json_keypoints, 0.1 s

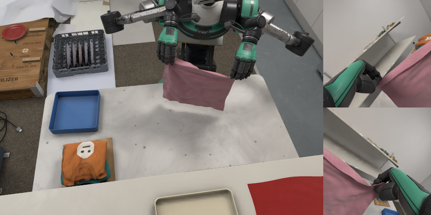R 508 -150 325, 47 -2 -88, 88 -4 48, 0, tips 15 51 120, 25 54 125, 4 56 125, -12 51 122, -28 53 109. L 552 118 325, 46 -10 -88, -86 22 -47, 0, tips 15 -53 119, 23 -55 125, 4 -55 124, -12 -52 122, -28 -54 109. Base. Camera 1223 -118 1093, -53 -4 -85, -11 99 2
{"right": {"points": [451.3, -147.7, 430.1, 499.5, -149.5, 319.8, 517.0, -150.2, 329.3], "thumb": [14.6, 51.5, 120.0], "index": [24.7, 54.1, 125.0], "middle": [3.7, 55.8, 124.6], "ring": [-12.2, 50.6, 121.7], "little": [-28.0, 52.6, 109.5]}, "left": {"points": [497.2, 130.1, 431.0, 543.6, 119.7, 320.3, 560.7, 115.4, 329.7], "thumb": [15.4, -52.8, 118.9], "index": [23.2, -55.1, 124.9], "middle": [3.8, -55.4, 123.9], "ring": [-12.4, -52.1, 121.8], "little": [-28.0, -54.0, 109.2]}, "base": [0.0, 0.0, 0.000]}

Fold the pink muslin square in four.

{"right": {"points": [451.8, -147.8, 430.3, 499.8, -149.6, 319.9, 517.4, -150.3, 329.4], "thumb": [18.6, 68.9, 109.3], "index": [20.1, 38.5, 117.4], "middle": [4.4, 48.7, 121.4], "ring": [-12.2, 50.5, 121.7]}, "left": {"points": [497.4, 129.9, 430.5, 543.8, 119.7, 319.9, 561.0, 115.3, 329.3], "thumb": [18.4, -68.1, 110.2], "index": [20.1, -41.2, 118.4], "middle": [4.8, -49.7, 121.5], "ring": [-12.4, -52.0, 121.8], "little": [-27.9, -54.5, 109.2]}}
